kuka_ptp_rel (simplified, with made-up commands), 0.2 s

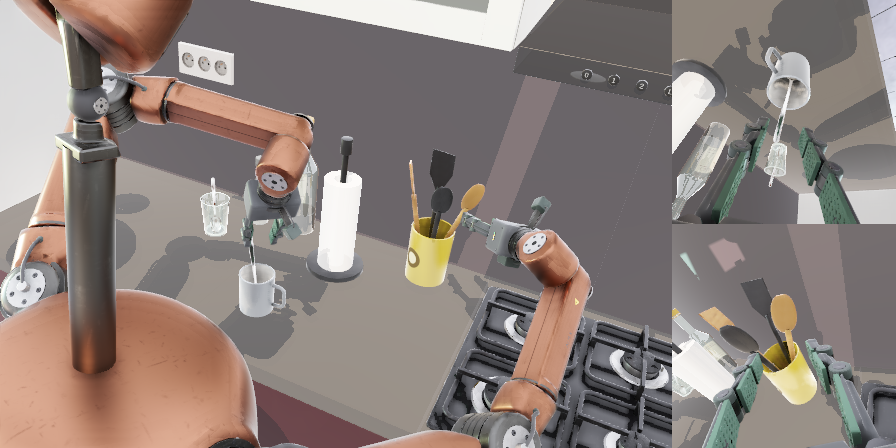R joints 72 37 -22 54 -85 55 -32, 872 -83 247, 59 75 -31, 73 -65 -20, 60. L joints 130 64 -100 107 -81 100 -59, 518 230 208, 25 45 -86, -87 50 1, 42. Torso joints 327. Camera -228 -565 897, 67 54 -51, 66 -74 8

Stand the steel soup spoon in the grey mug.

R: PTP_REL {A1 -0.03, A2 0.05, A3 0.00, A4 0.13, A5 -0.02, A6 -0.01, A7 0.09}
L: PTP_REL {A1 -0.05, A2 0.23, A3 0.15, A4 0.13, A5 0.08, A6 -0.09, A7 -0.02}
L: GRIP(60.5)
